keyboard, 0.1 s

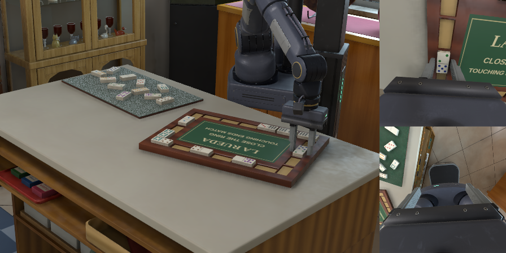R 65 397 2301, 0 100 0, 35 0 94, 110. L 316 681 1521, 0 100 1, -88 0 47, 37. Base. Camera 713, 1 38 92, 100 -3 0

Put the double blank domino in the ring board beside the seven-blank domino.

L> r4
